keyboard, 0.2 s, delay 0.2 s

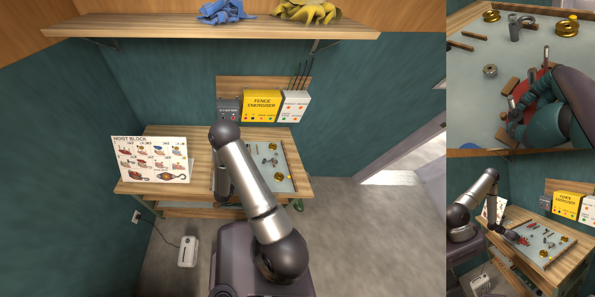R 81 823 441, -11 74 66, 98 -1 18, 5, tips 16 33 124, 16 61 125, 7 45 63, -10 43 56, -22 42 51. Base. Camera 864, 0 78 63, 100 0 0

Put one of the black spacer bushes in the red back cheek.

> a1 r3 z8 thumb 0 -5 0 index 0 6 0 middle 0 0 1
